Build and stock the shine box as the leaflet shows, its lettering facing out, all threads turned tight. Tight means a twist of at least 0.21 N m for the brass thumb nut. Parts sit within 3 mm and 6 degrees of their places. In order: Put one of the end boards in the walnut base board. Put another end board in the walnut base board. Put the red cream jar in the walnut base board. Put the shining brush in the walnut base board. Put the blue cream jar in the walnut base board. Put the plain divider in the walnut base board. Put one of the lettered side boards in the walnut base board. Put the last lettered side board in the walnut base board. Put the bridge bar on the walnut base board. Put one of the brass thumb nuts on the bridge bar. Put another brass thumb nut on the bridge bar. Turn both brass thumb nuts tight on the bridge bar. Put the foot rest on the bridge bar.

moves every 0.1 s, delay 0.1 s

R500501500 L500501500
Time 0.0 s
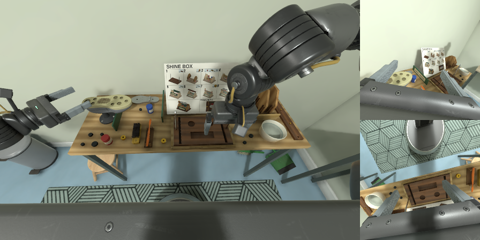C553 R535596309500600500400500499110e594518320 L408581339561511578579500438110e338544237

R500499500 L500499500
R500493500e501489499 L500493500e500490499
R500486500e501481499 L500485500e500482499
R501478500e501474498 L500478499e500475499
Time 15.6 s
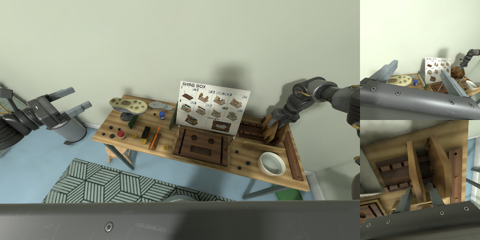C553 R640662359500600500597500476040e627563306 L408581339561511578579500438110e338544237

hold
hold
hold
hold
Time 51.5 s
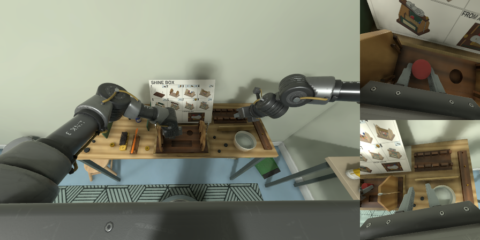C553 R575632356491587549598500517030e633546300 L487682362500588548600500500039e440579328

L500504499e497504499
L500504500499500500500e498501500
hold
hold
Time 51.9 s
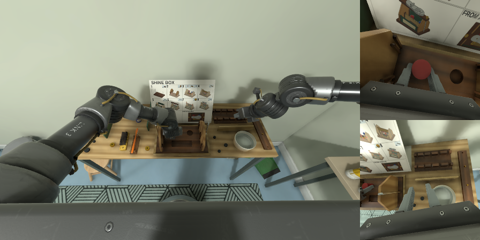C553 R575632356491587549598500517030e634546300 L487682362500588548600500501039e440581327

L500504499500500500513
hold
hold
hold
hold
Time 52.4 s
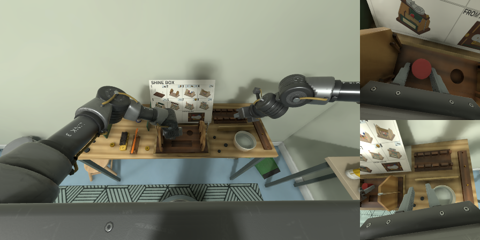C553 R575632356491587549598500517030e634546300 L487683362500588548600500501052e439582327

hold
L499495500
L499489501
L500477501
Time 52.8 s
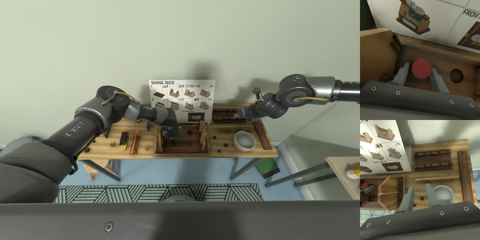C553 R575632356491587549598500517030e633546300 L487681362500588548600500501052e439581327

L500467500
L501457500
L500453500
L500451500
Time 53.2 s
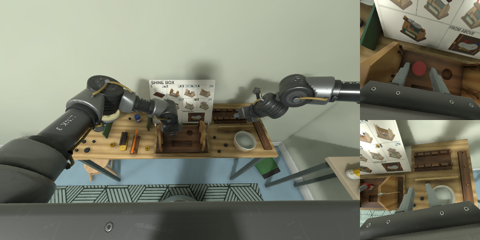C553 R575632356491587549598500517030e634546300 L487667361500587548600500500052e437573329

L500451500e498458506
L500450501e499457504
L499451501499499501514e499458503
L495456499499496501500e503456501
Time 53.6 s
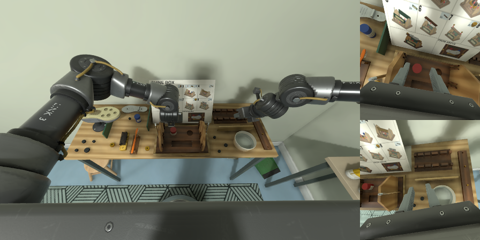C553 R575632356491587549598500517030e634546300 L487647362500587548600500500052e435558332

L491463498498491500500e505456499
L484476497497483500500e508461497
L478487496496477499500e511466496
L473495496496472499500e510473496
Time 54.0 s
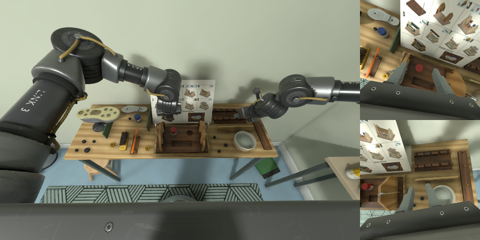C553 R575632356491587549598500517030e634546300 L483633361492589545599500517066e436543332

L470498495495469499500e507476496
L469500494495467498500e499487498
L470500493496467497500e493492499
L470502493496467497500e491492499
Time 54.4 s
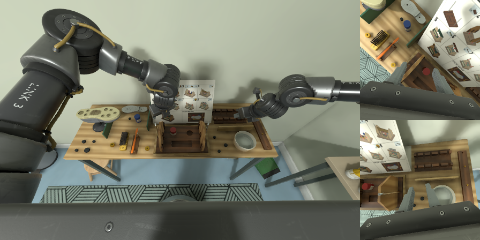C553 R575632356491587549598500517030e633546300 L471632359478592533583500557066e438535330

L470503493496468497500e489493499
L471505494497468496500e483499500
L472508494497468496500e481500500
L472512493498467495500e480502500
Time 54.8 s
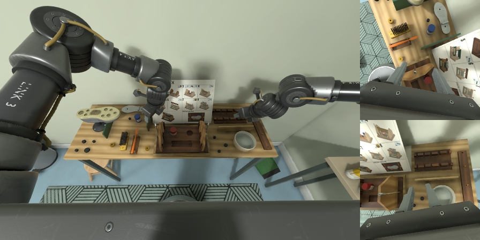C553 R575632356491587549598500517030e633546300 L461633356472594519554500584066e433534330

L472514493498467495500e477505500
L473515493499467495500e470508499
L473515494499468495500
L473515495500468495500
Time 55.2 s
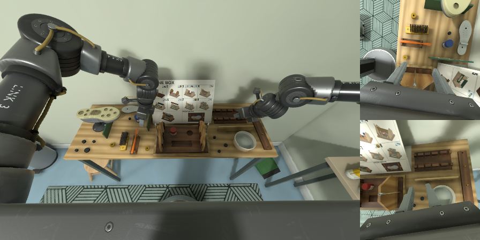C553 R575632356491587549598500517030e633546300 L448639354474596502506500600066e424537331

L473515494501468495500
L474514495502468495500
L474515495502468495500
L474516496502467495500
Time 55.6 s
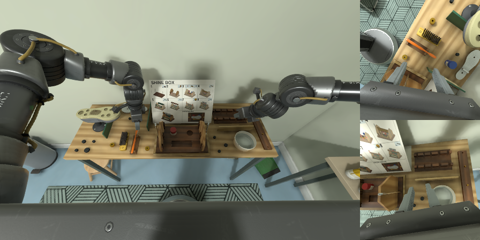C553 R575632356491587549598500517030e634546300 L438644352482598493462500592066e410543329

L474519496502468496500e465512489
L474522496503468496500e464517487
L474525496504468497500e465520484
L474527497505468497500
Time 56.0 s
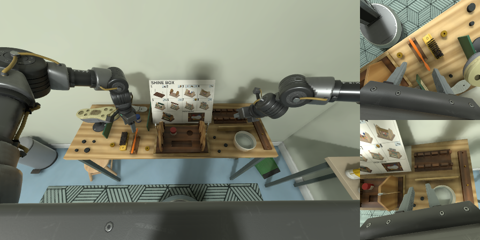C553 R575632356491587549598500517030e634546300 L429651350491599490429500570066e396550325

L474529497505468498500
L473529497505467498500
L474529497505468498500
L475526498505471499500
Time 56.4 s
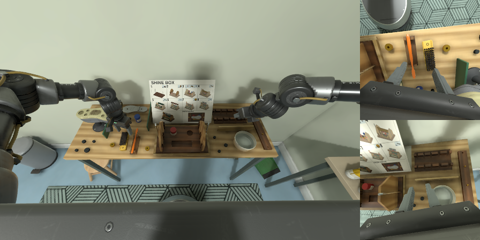C553 R575632356491587549598500517030e634546300 L418661349498600494405500532066e383560318

L478523498504474499500
L484517499503481500500
L490511499502488500500
L495505500
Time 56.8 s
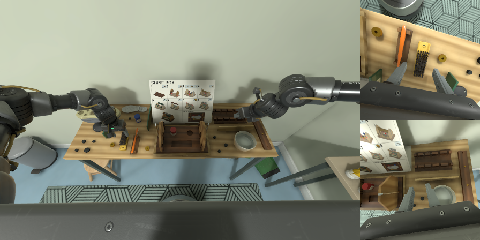C553 R575632356491587549598500517030e634546300 L409671348500600499400500495066e376567312

L499502500501498500500
hold
hold
hold
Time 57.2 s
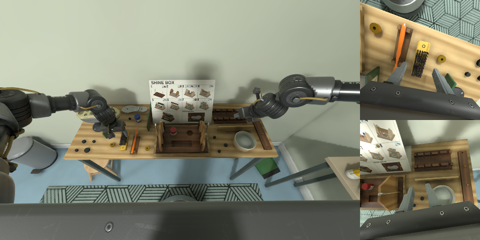C553 R575632356491587549598500517030e634546300 L408671348500600500400500491066e375568311

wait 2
L500507500
L500514500e504501503
L500524500500501500500e507510503
L500529501e508516502
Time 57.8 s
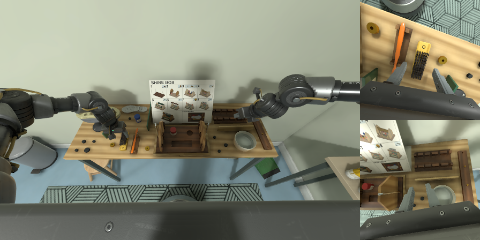C553 R575632356491587549598500517030e634546300 L408675348500600500400500491066e376569311

L500531500e509517502
L500527501
L500518500
L500511500
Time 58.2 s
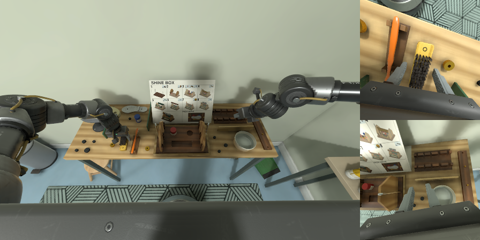C553 R575632356491587549598500517030e634546300 L408685348500600500400500492066e380576312

hold
hold
hold
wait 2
L500501500500501500460
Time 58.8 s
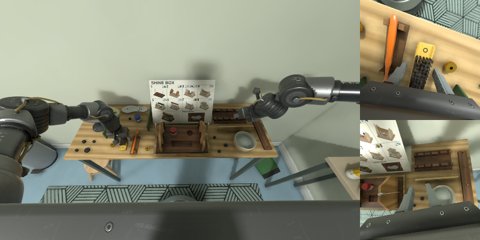C553 R575632356491587549598500517030e634546300 L408688348500600500400500492066e380578312

L500501500500501500460
L500501500500500500460
L500501500500499500460
L500501500500500500490
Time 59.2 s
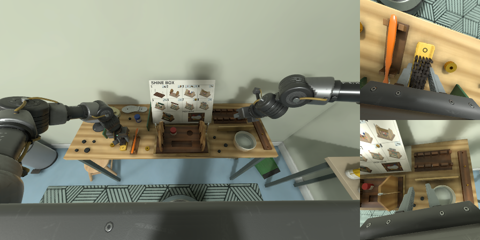C553 R575632356491587549598500517030e634546300 L408688349500600500400500493040e380578312

L500501500500500500490
L500499500500500500490
L500494500
L500485500
L501475500500501500500
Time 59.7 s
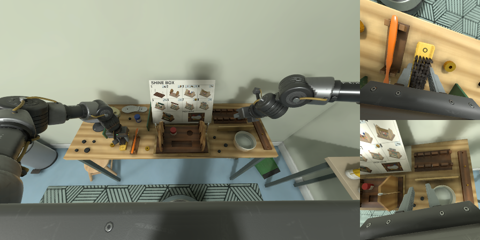C553 R575632356491587549598500517030e634546300 L408686348500600500400500492039e380577312

L505466499499503500500
L511458499499505500500
L519456499500509500500e498467506
L527455499500514500500
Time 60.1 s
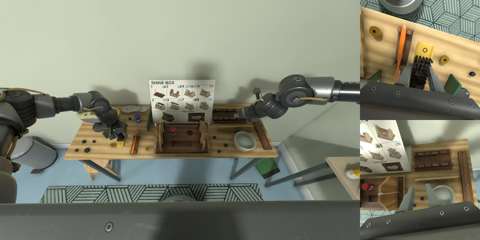C553 R575632356491587549598500517030e634546300 L411671348500600500400500498039e377569312

L533456498500517500500
L537456498499519500500
L538457497499519500500
L538459498500519500500
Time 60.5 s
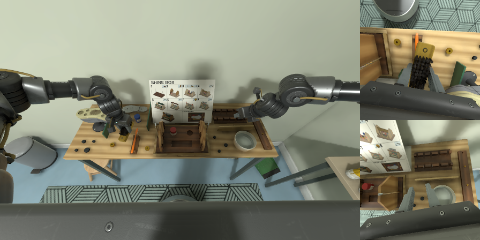C553 R575632356491587549598500517030e634546300 L424653348500600500402500521039e380557316

L538463497500519500500e522470513
L538470498500519500500
L538477497499519500500
L539483498499520500500e531477513
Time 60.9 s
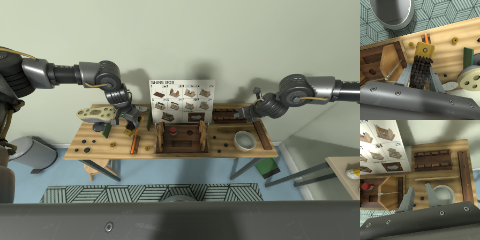C553 R575632356491587549598500517030e634546300 L437640346500600500410500543039e388547321

L539488498500520500500e536477513
L539489498500520500500e534479511
L539489497500520500500e532483509
L540489497500520499500
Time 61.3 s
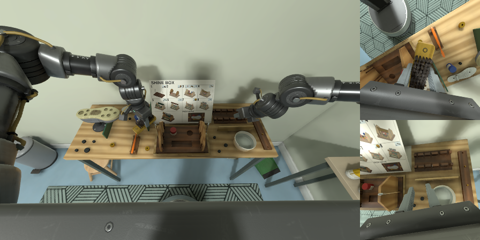C553 R575632356491587549598500517030e633546300 L455633345500600500427500569039e402540326

L540491497500520499500
L539495497500520500500
L539501498500520500500
L540509498500520500500
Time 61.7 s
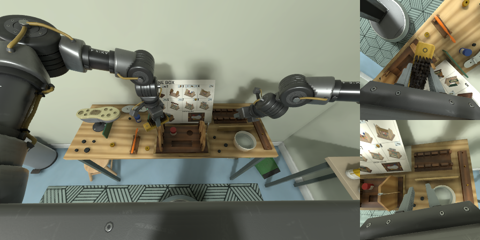C553 R575632356491587549598500517030e634546300 L471630344500600500450500586039e416536329

L540516497500520500500
L539521497500520500500e542507503
L538524498501520499500e541510501
L537526498501519499500e538518500
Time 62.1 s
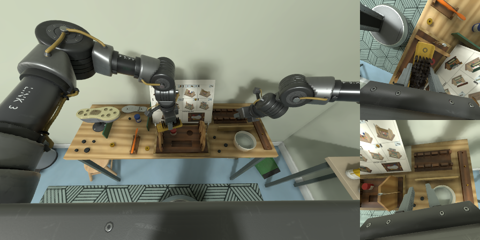C553 R575632356491587549598500517030e633546300 L487636343500600499475500597039e432539331

L533528498500517499500e534523499
L526532498500513500500
L517538499501509500500
L508545499
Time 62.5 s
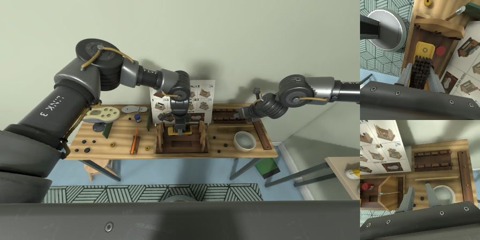C553 R575632356491587549598500517030e633546300 L499648342500600499497501600039e446549331

L503547500
L500549500500500499500
L500547500
L499542500e508526495
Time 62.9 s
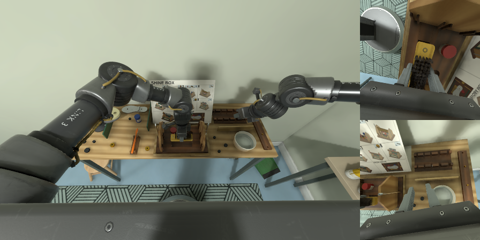C553 R575632356491587549598500517030e634546300 L500667342500600500499500600039e451563330

L500533499
L500523499
L500514500
hold
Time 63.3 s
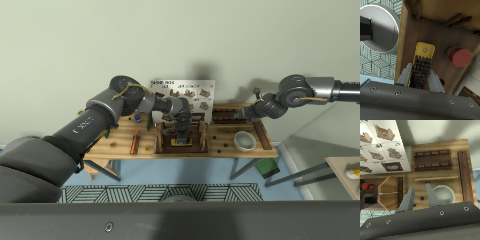C553 R575632356491587549598500517030e633546300 L500679342500600500499500600039e453572327

hold
hold
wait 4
L500502500
L501503500500500501500
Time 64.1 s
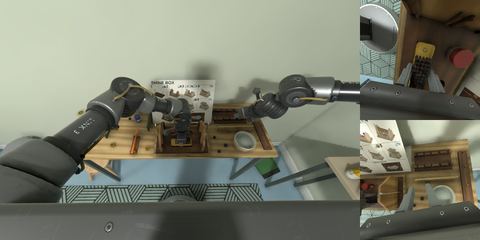C553 R575632356491587549598500517030e633546300 L500679342501600500499500600039e454573327

L502505499
L502506500
L501508500500501500500e500508499
L500510500e498510498
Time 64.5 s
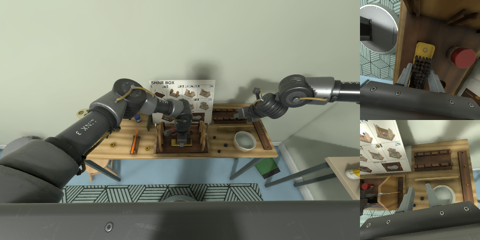C553 R575632356491587549598500517030e633546300 L501681342500600500499500600039e455574326

L500510500e498510498
L499509501e498508498
L500507499e497507498
L500505500e497505499
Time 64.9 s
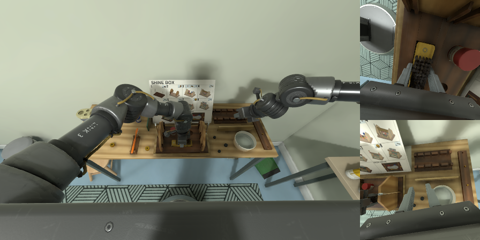C553 R575632356491587549598500517030e634546300 L501684342500600500500500600039e455579325

hold
hold
hold
L500504500500500500513
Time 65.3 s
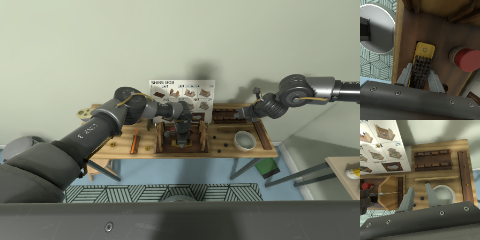C553 R575632356491587549598500517030e634546300 L501684342500600500500500600039e455581325

hold
hold
L500502500
hold
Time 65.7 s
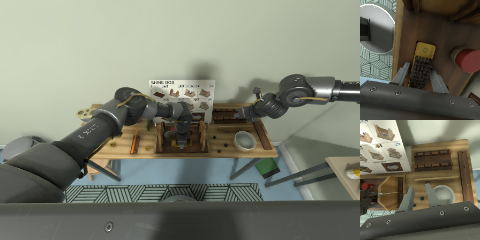C553 R575632356491587549598500517030e633546300 L501685342500600500500500600052e455581324

hold
L500497500
L500491500
L500480501
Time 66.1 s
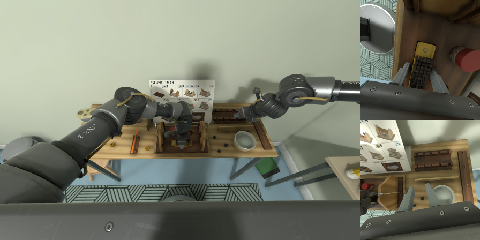C553 R575632356491587549598500517030e634546300 L501684342500600500500500600052e455581325

L500471500
L500462500
L499458500
L497455501500501501500
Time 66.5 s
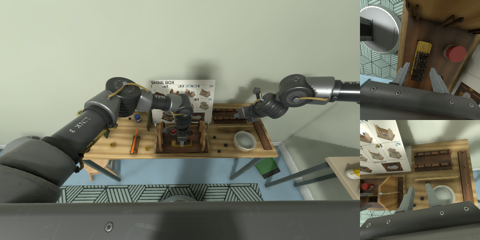C553 R575632356491587549598500517030e634546300 L501671342500600500500500600052e451573328

L494456503500502502514e492463507
L486457507500505503500e489460506
L479458511500508504500e489458506
L471461514500511506500e489453503
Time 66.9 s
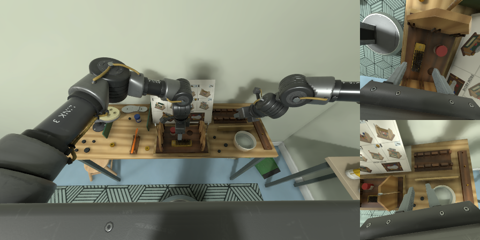C553 R575632356491587549598500517030e633546300 L497653344497600501505499600066e447560331

L465462517500514508500e489452501
L462465519501515508500e488458499
L461469520501515508500e486465498
L460478521502515508500e486471497
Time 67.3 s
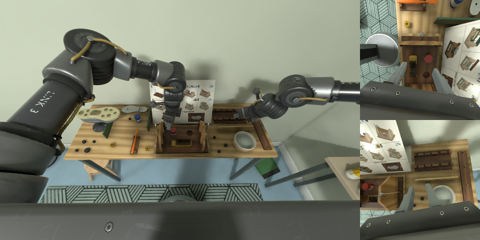C553 R575632356491587549598500517030e633546300 L483638351488599504524499597066e442543331

L460486522503516508500e487479498
L458494523503517509500e485485498
L457500524504517509500e485491499
L457504524504517508500e480495499
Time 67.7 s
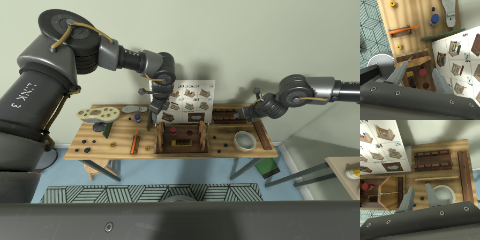C553 R575632356491587549598500517030e634546300 L467633360478597511545500589066e437535331

L458506524505517508500e479500500
L459511523506516507500e478503500
L461518522506516507500e475510500
L464526522506515506500e472524501
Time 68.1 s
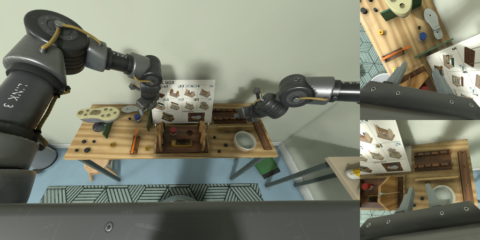C553 R575632356491587549598500517030e634546300 L451636370472593524564500576066e428535331

L465533521506514506500e468534500
L466539520506514505500e464541497
Re500497499 L466542520506514505500e466541495
L471542517505512504500e471540493
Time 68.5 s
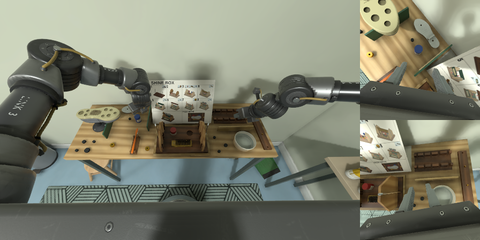C553 R575632356491587549598500517030e633546300 L438647377471589535577500564066e416549331

L476542514505510503500e476536492
L484538510504507501500
L491535506503504501500e491526494
L497526503502502500500e497521496
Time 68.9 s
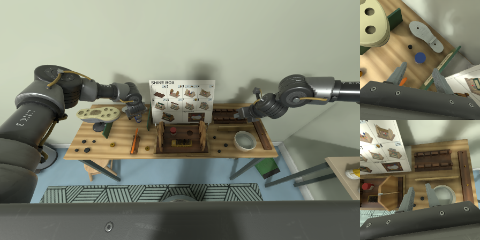C553 R575632356491587549598500517030e634546300 L428664384473585544586501552066e408564328

L499517501e498514497
L500508501e497505498
Le498502499
hold
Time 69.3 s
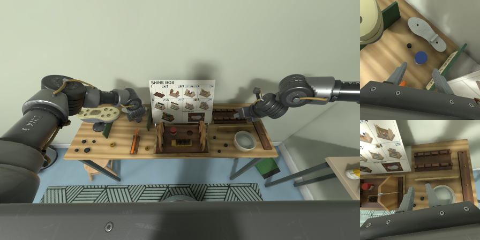C553 R575632356491587549598500517030e633546300 L427670384473585546586500551066e407571327

hold
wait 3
L498505502
L496512506
L494521511
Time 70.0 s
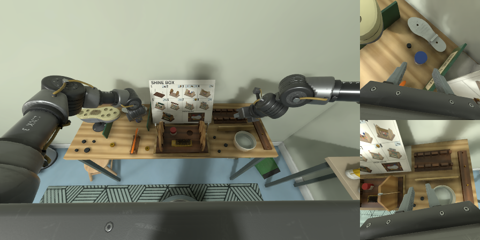C553 R575632356491587549598500517030e633546300 L427671384473585546586500551066e407571327

L492528514
L491528515
L493525513
L495517509
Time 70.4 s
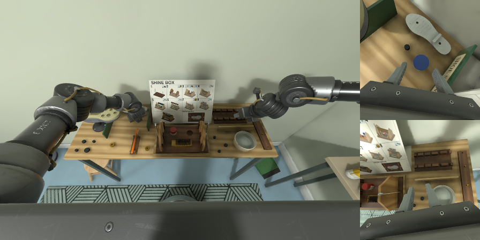C553 R575632356491587549598500517030e633546300 L424680389473585545586500551066e411579326

L497510505
hold
hold
hold
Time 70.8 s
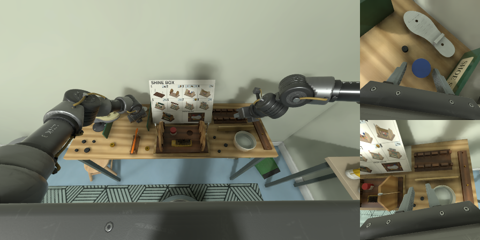C553 R575632356491587549598500517030e633546300 L423684392473585546586500551066e414583325

hold
hold
L500502500500500500494
hold
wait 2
